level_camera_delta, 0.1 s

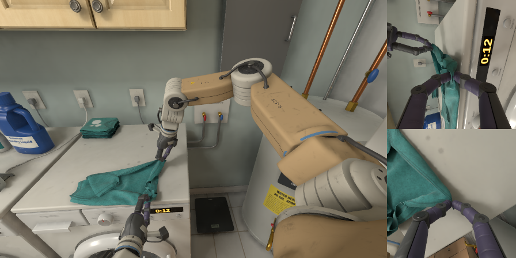R -124 439 485, -25 96 15, 49 -1 87, 0, tips 0 -7 147, 0 8 148. L -153 475 311, -3 30 95, 9 95 -30, 0, tips 0 10 144, 0 -6 143. Base. Head -45 31. Camera 499, 0 53 85, 100 0 0

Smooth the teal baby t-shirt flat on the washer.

R503502505505488499500t500524486i500467480 L500500500500500500499t500485493i500520489
